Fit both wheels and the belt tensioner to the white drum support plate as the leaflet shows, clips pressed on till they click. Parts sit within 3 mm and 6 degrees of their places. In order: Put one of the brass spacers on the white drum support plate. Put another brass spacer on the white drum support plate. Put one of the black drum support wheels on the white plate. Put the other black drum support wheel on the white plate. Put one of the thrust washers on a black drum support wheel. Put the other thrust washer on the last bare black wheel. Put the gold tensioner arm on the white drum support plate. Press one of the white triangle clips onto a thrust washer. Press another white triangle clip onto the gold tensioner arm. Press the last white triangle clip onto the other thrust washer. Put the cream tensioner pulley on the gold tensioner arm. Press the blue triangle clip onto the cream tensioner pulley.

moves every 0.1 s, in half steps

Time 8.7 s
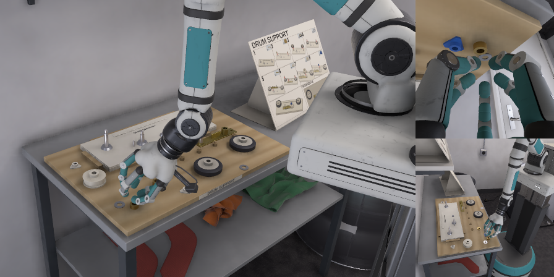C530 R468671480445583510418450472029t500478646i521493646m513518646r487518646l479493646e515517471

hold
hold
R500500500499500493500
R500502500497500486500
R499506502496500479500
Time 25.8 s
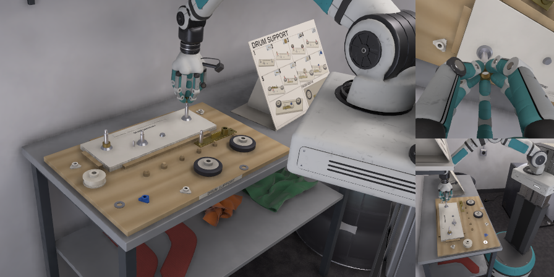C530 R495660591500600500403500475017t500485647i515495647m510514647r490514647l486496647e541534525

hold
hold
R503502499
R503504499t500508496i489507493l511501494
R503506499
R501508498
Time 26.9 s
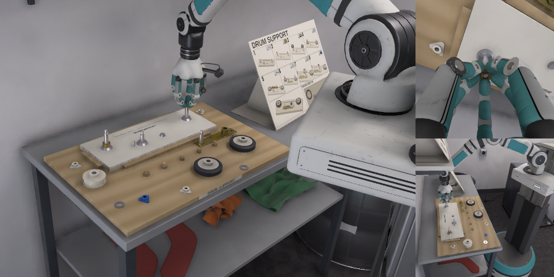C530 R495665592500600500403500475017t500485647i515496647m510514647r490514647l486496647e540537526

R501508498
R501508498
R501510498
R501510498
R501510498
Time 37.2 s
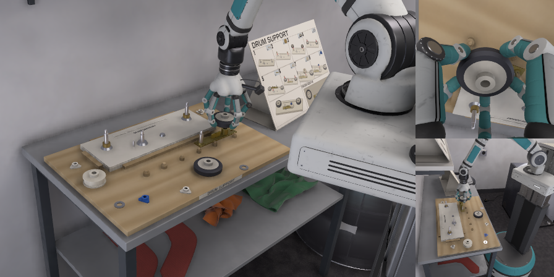C530 R522665572500600500402500482073t500456646i543486646m527537646r474536646l458486646e551518522

R423464558
R423468558
R427474553
R433482549
R441488542
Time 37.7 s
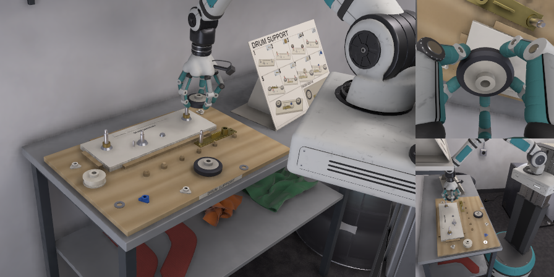C530 R502659587500600500402500482073t500456646i543486646m527537646r474536646l458486646e544526523

R452494536
R467504525
R478510515
R489506506
R497500501i482507495m489483494
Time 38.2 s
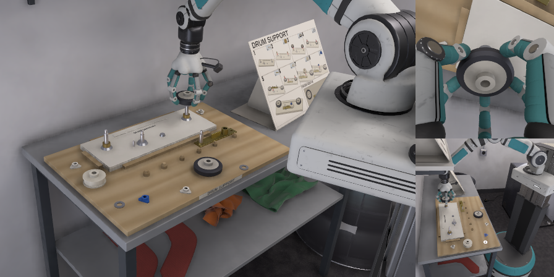C530 R495660592500600500402500482073t500456646i543486646m527537646r474536646l458486646e541534525

hold
hold
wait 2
R502500496
R502504496
R502506496
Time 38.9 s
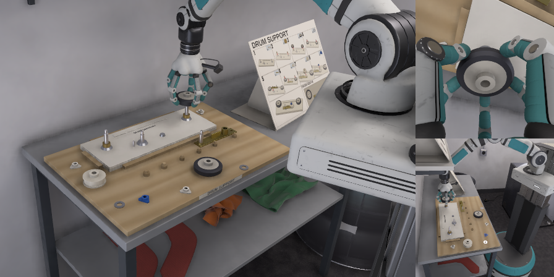C530 R495661592500600500402500482073t500456646i543486646m527537646r474536646l458486646e540535526

R503508499
R503508499
R501508498
R502508496
R502510496
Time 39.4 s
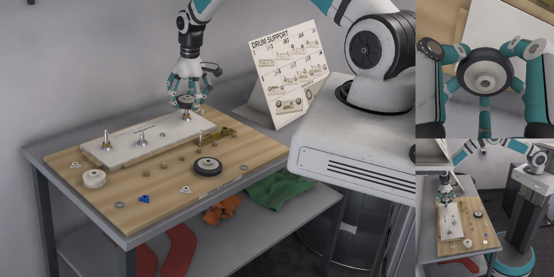C530 R495664592500600500402500482073t500456646i543486646m527537646r474536646l458486646e540536526

R502510496
R501508498
R501508498
R501508498
R501508498
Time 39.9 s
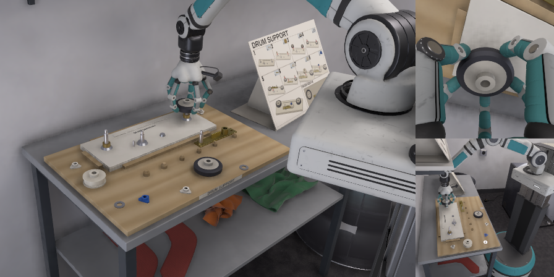C530 R495667592500600500402500482073t500456646i543486646m527537646r474536646l458486646e540539527

R503508499
R503510499
R501510498
R501508498
R501508498
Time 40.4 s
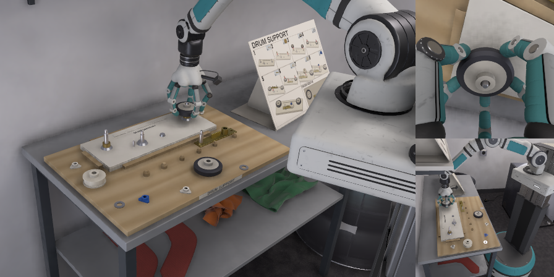C530 R495670592500600500402500482073t500456646i543486646m527537646r474536646l458486646e539541527

R502508496i482508495m490482494
R502508496
R501504498
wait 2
Rt500511497i486506496m492487496r509488496l513504496
Rt500504499i495502499m497495499r503496499l505501499
Rt500499500i501500500m500500501r499500500l499500500
Rm501500500
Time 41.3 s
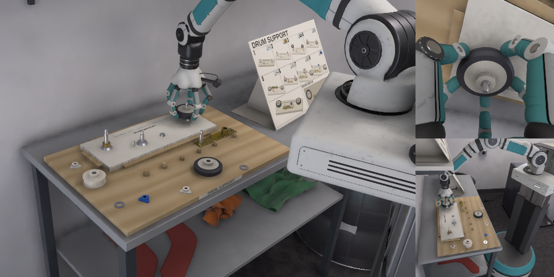C530 R495672592500600500402500482077t500454647i545485646m528538647r473538647l457486646e539543528

Rt500499500m500500499r500501500
Ri501500500m500500499r500501500l499500500
Rt500497500i503499500m502502500r499502500l497499500
Rt500493500i507498500m504505500r496505500l493498500
Rt500493500m504506500l493498500
Ri503499500m502503500
Rl498499500
hold
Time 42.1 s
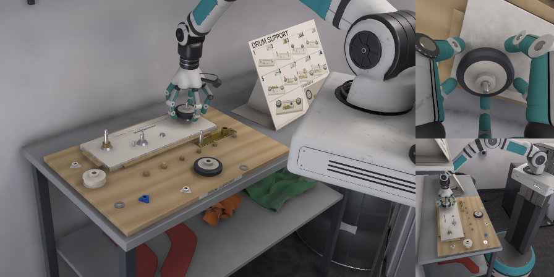C530 R495672592500600500402500482091t500446647i551483646m532543646r469543647l449484646e539543528

R501496498
R501488498
R503480497
R503470497
R503462493502500501500
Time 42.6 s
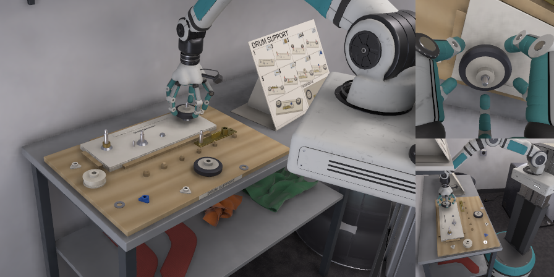C530 R495668591500600500402500482091t500446647i551483646m532543646r469543647l449483646e540540527

R505458474508500506500
R511462448515500511500
R516470427518500514500
R520478413520500515500
R520486404522500516500
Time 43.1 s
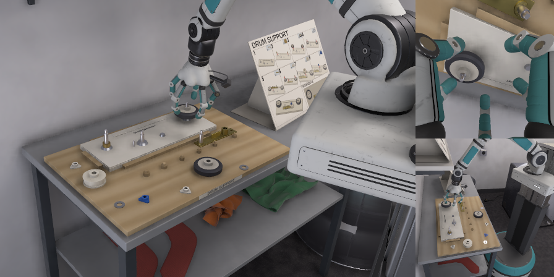C530 R499660575488598516402491481091t500446647i551483646m532543646r469543647l449483646e543519518

R520492398521500518500
R523498397520500519500
R525502397518500519500
R523506397514500519500
R520508398512498518500
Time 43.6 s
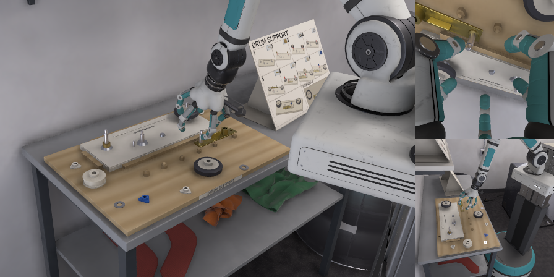C530 R504660548472591531405478479091t500446647i551483646m532543646r469543647l449483646e543507506

R521510400510498517500
R522512403508498517500
R520516413504498515500
R516516427502498512500
R512518446499498508500
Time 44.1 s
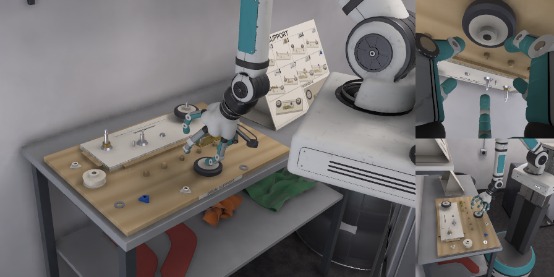C530 R508664525460584535409467476091t500446647i551483646m532543646r469543647l449483646e536509502

R509518465
R508512482
hold
R503500499
hold
hold
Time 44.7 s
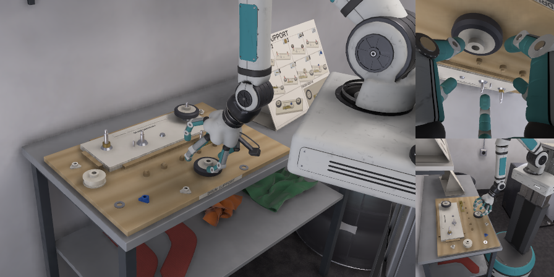C530 R509666522459584535409466476091t500446647i551483646m532543646r469543647l449483646e533512502

R501502503495500496500
R504506506490500489500
R505512509486500483500
R507516509482500477500
R506520511479500473500
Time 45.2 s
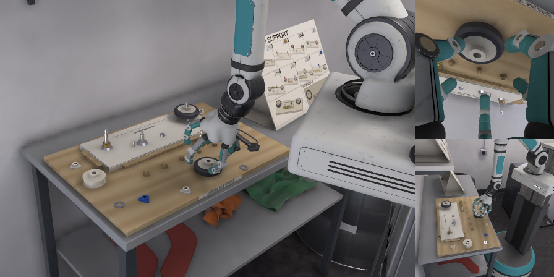C530 R510669523470592526406475479091t500446647i551483646m532543646r469543647l449483646e535510502

R508520512477500473500
R509522510475500472500
R507522509477500473500
R505520509480500476500
R504520506482500481500
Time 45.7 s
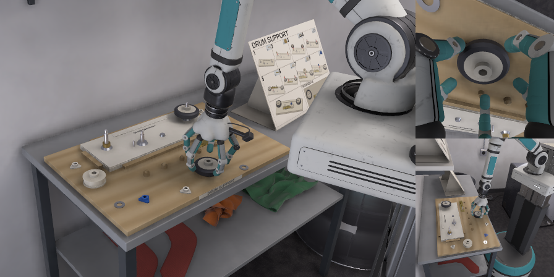C530 R512676525494600506402495482091t500446647i551483646m532543646r469543647l449483646e534514505

R503520503488500488500
R504520502494500493500
R503514499
hold
hold
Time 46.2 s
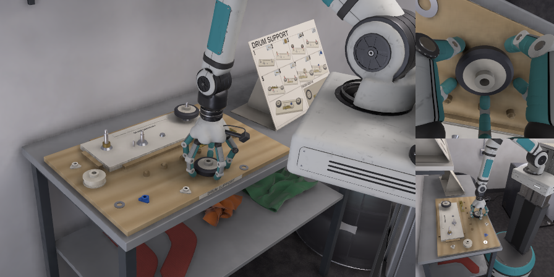C530 R512680525500600500402500482091t500446647i551483646m532543646r469543647l449483646e532519508

Rt500501500i499500500m499499500r500499500l501500500
Rt500505500i496501500m497497500r503496500l504501500
Rm497496500l504502500
Rt500505500i496502500m497496500r503496500l504502500
Rt500505500i496502500m497496500r503496500l504502500
Rt500505500i496502500m497496500r503496500l504501500
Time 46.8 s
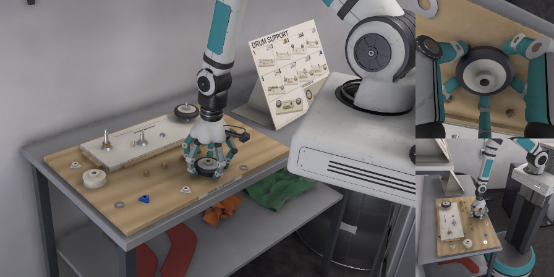C530 R512680525500600500402500482079t500453647i546485646m528539647r472538647l454485646e532519508

Rt500505500i496501500m497496500r503496500l505501500
Rt500499500i496501500m501500500r500499500l505501500
Rt500502500i498500500m499498500r502497500l502501500
Rt500508498i491503498m494491498r506491497l508503498
Rt500514496i484505496m489485495r511485495l515505496
Rt500515496i481506495m488483494r512483494l518506495
R502498501m488484494l518506495
R500488500t500514496
R497476501
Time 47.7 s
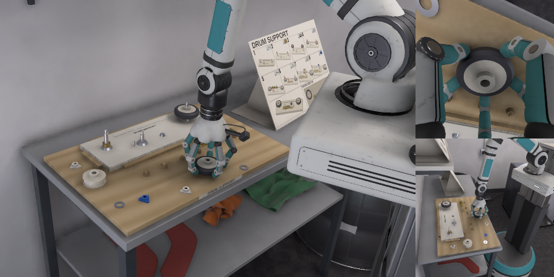C530 R512679525500600500402500482074t500455647i543486646m527537646r474536647l458486646e532518508

R476470505
R452468510
R428466515
R411464518
R402464521
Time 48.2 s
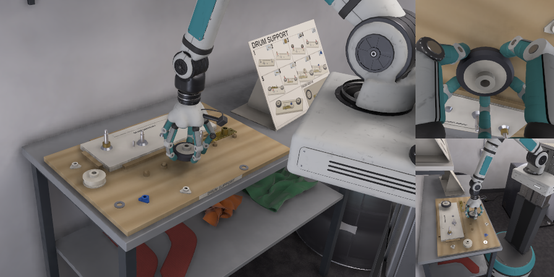C530 R495670529500600500402500482074t500455647i543486646m527537646r474536647l458486646e530515502

R399466522
R399468522
R400470520
R397472521
R397474521
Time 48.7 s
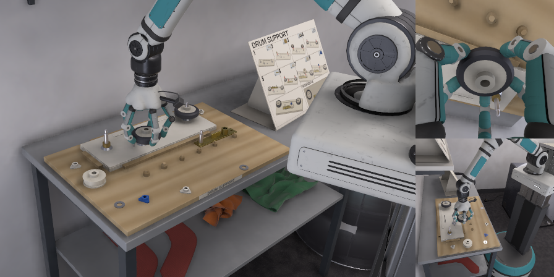C530 R466662535500600500402500482074t500455647i543486646m527537646r474536647l458486646e523521499

R402476521
R409480520
R420486518
R435492515
R452500510
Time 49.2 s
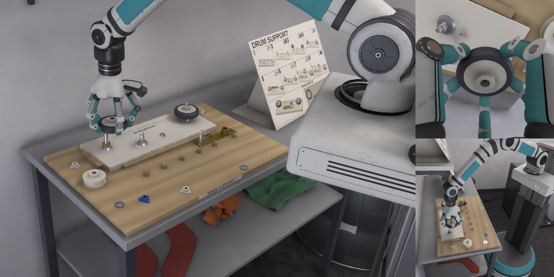C530 R444659539501600500402500482074t500455646i543486646m527537646r474536647l458486646e516534498

R467506505
R483506504
hold
hold
hold
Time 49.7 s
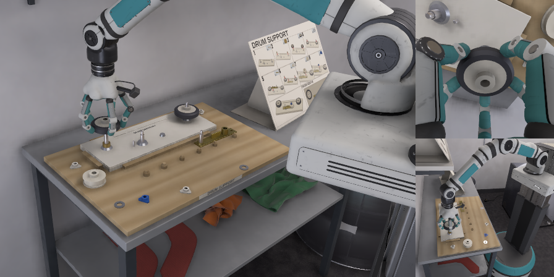C530 R441660540500600500402500482074t500455646i543486646m527537646r474536647l458486646e514539499

hold
hold
R504498502
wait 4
R502500501
R500504500
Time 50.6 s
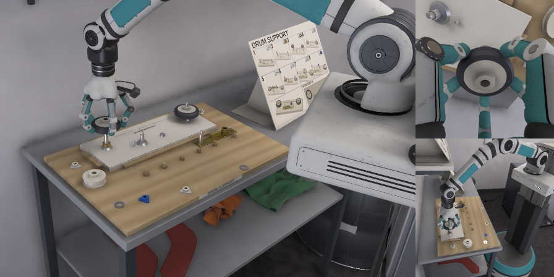C530 R441660540500600500402500482074t500455646i543486646m527537646r474536647l458486646e514539499

R501508498
R503508499
R502508501
R502508501
R503510499
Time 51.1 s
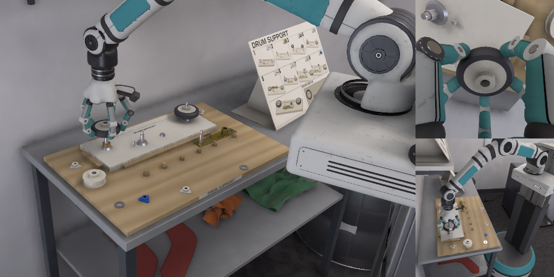C530 R441663540500600500402500482074t500455646i543486646m527537646r474536647l458486646e513541499

R503510499
R503508499
R502508501
R502508501
R504510500
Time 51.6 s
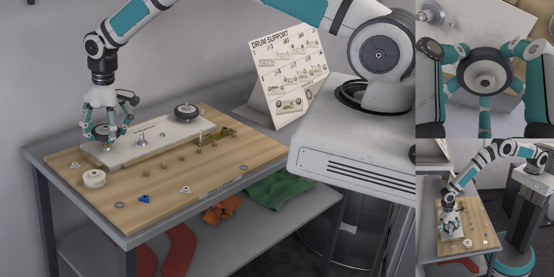C530 R441666540500600500402500482074t500455646i543486646m527537646r474536647l458486646e513543499

R503510499
R503510499
R502508501
R502508501
R502508501
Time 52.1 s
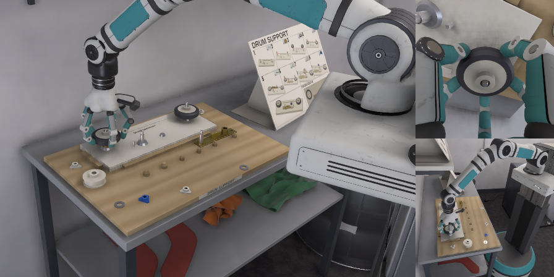C530 R441670540500600500402500482074t500455646i543486646m526537646r474536647l458486646e512546500

R503508499
R503508499
R503508499
hold
hold
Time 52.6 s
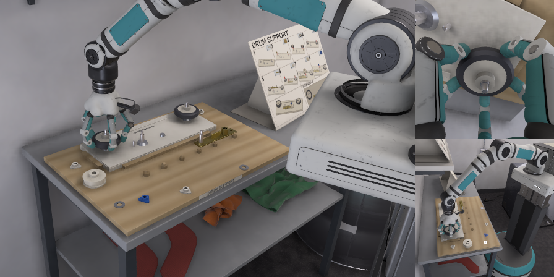C530 R441672540500600500402500482074t500455647i543486646m526537646r474536647l458486646e512547500

Rt500512497i485506496m490487496r511487496l515505496
R502496501t500505499i494502499m496495499r505494499l506502499
R502490501t500499500i500499500m501500500r499500500l500500501
R503480499l499500500
R503470499t500499500i501500500m500501500r500500499
R504462495r500501500l500500499
R507456483t500498500i502500500m501502500r499502500l499499500
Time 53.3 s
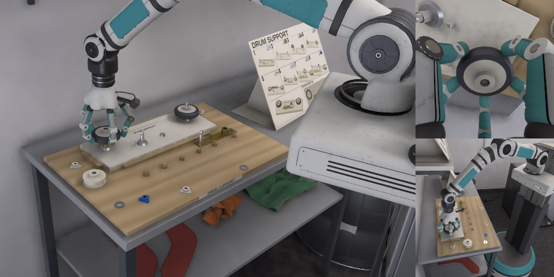C530 R441667540500600500402500482078t500453647i545486647m528538647r472538647l455486647e513543499

R512454472t500494500i505498500m503504500r497505500l495498500
R510458472t500493500i506498500m504505500r496505499l494498499
R507468479r497503500l496499500
R507484490t500498500r499501500
Rl500501500
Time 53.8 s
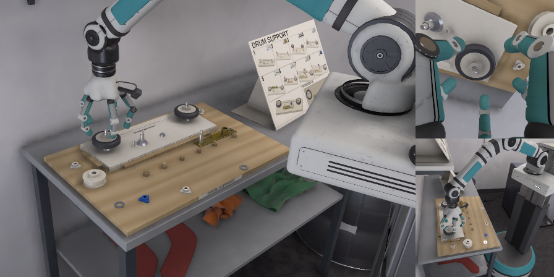C530 R443658534500600500402500482091t500446647i550484647m531543647r468544647l448483647e515533496

R502498501l501500500
hold
hold
Rt500495501i509497501m503504501r497504501l491497501
Rt500483503i527491500m510514503r490514503l474492500
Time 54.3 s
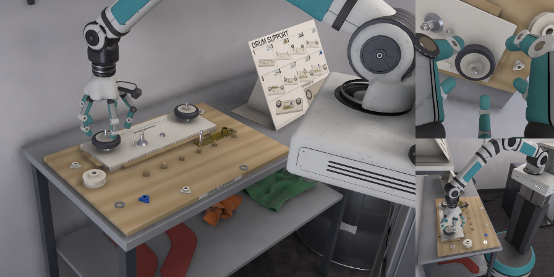C530 R443658534500600500402500482097t500443648i556482648m533546647r466546647l444482648e515533496

Rt500471501i544485493m517523501r486519501l450484490
Rt500474499i548484484m517523498r483524498l456486487
Rt500482497i529490488m512516497l470490486
Rt500491498i516495490l483495488
Ri509497493
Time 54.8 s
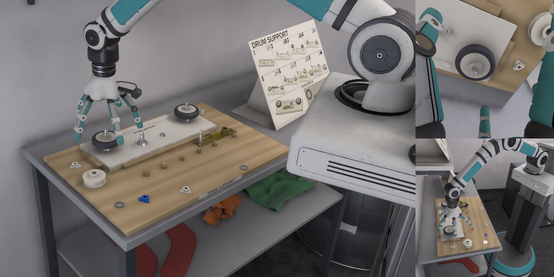C530 R443658534500600500402500482158t500410647i608465634m553573647r448572647l391465632e515533496

Rl495498495
R503498497t500505500m499498500r501498500l498499498
R508500486503500508500t500509500m497495500r503495500
R515504471507500514500t500511500m495493500r505493500
R522506453510500522500t500510500m494493500r506492500
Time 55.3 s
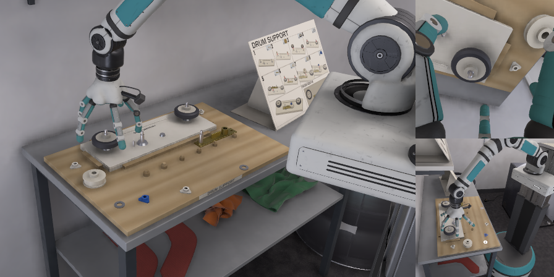C530 R444659530493600503402494482146t500421647i613463629m549566647r452566647l387463629e516529494

R526508439512500527500t500507500m494492500r506492500
R528510429513500530500t500505500m494492500r506492500
R532512427511500531500t500504500m494491500r506492500
R532512425509500530500t500505500m494491500r506491500
R532512427509498530500t500506500m493491500r507491500
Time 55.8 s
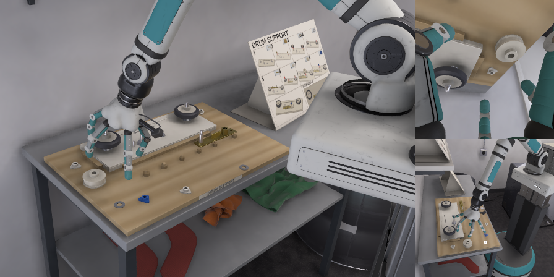C530 R451662511466593514407469480118t500430647i613463629m539553647r461553647l387463629e520516485

R534512421506498531500t500507500m493491500r507491500
R535514413503498529500t500508500m493491500r507491500
R532514416500498526500t500508500m493491500r507491500
R529512428498498519500t500508500m493491500r507491500
R524510445497498512500t500508499m493491498r507491497
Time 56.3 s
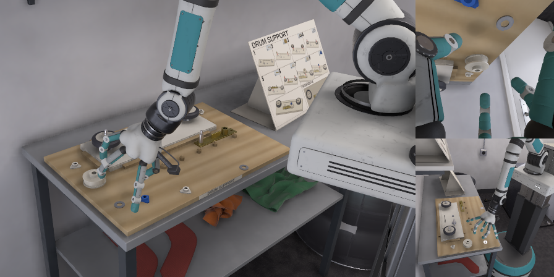C530 R459666490446583514416450478087t500442647i613463629m528540647r472539647l387463629e518515476

R517506461497498507500t500508500m493490494r507490493
R509502478496498505500t500509500m494490490r506491490
R506500492t500510500m494491489r506492489
Rt500511496m494492492r505492493
Rt500511491m494492495r506492496
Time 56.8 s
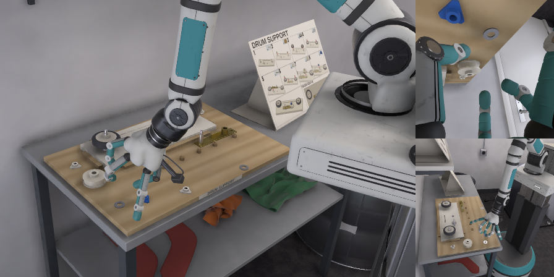C530 R460666486444582512418447478053t500458644i613463629m518525634r482525634l387463629e516516473

Rt500511488m495493498r502497498
Rt500510490m498498499r502497499
Rt500510495m498498500r502497500
Rt500508498
Rt500502501m500499500r500499500
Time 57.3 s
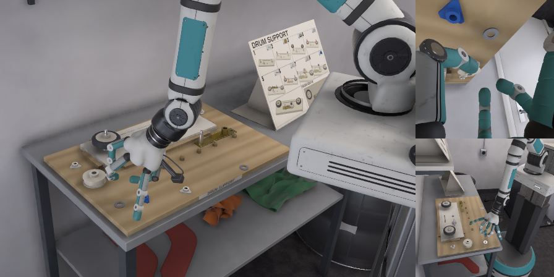C530 R460666486444582512418447478034t500474633i613463629m514520633r485520633l387463629e516516473

Rt500496500i499500501m498497498r502498498l502501502
Ri500500499m500499500r501499500l499500500
R502502501500500496500t500500499
R501506498497500488500t500506499i501500499
R498512495495500481500t500504498i502500498m499499499r501499499l501500501
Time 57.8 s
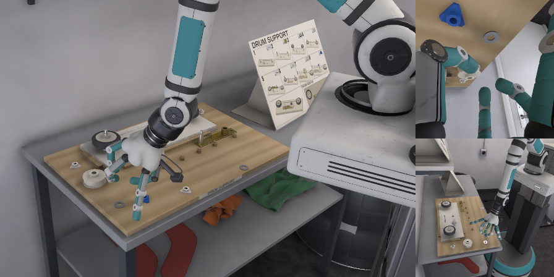C530 R460668485449585511415452479032t500474632i610464632m514519632r486519633l388464630e516515473

R499516493493500475500t500501500i503499497m500501500r499500500l500500499
R499522493493500471500r500500501
R497522492492500468500t500503499i502499498m499498499r501498499l500500499
R497524492492500468500t500506497i499500501m497496497r503496497l501500501
R497524492492500468500t500500501m500500501r500501500
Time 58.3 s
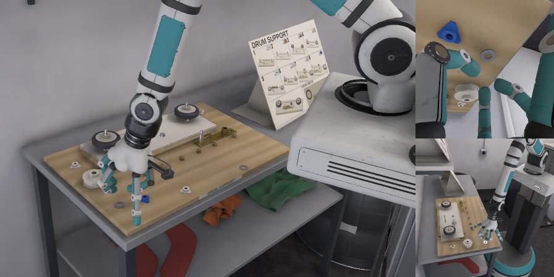C530 R459675483474597505405476481026t500478630i609464633m512516631r488516631l392465634e514519472

R499526493494500469500t500499502i504499496l496499496
R497524492493500471500t500499502i504499496
R498524495494500473500r499501501
R499522497496500479500i504499496
R501520498497500486500i504499496
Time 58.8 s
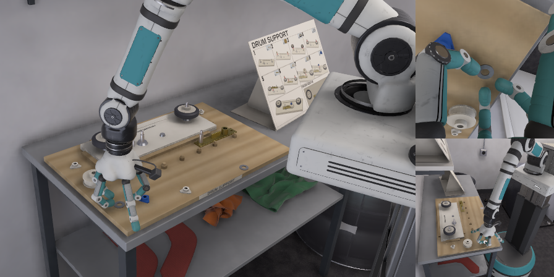C530 R459682481498600501402498482030t500477633i610464632m513518633r486519633l392465633e508528472

R502520501
R502514501l494498494
hold
R502500501500500500500l496498496
Rm501501500l498499498
Ri503499497m500499500l497499497
Rt500504500m498497500r502497500
